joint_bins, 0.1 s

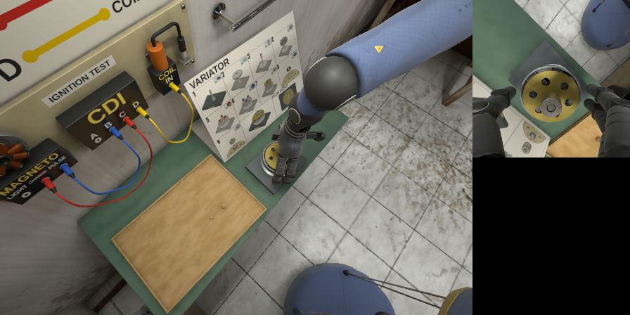R joints 113 37 -119 114 -69 10 39, 704 -188 71, 1 0 -100, -58 81 0, 130, tips 0 -78 177, 15 75 179, -15 75 178. Torso joints 579. Base. Camera 643 140 750, 22 -32 -92, -77 -64 4

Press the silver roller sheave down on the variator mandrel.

128 128 128 128 128 128 128 219 128 128 128 128 128 128 128 128 128 128 128 128 128
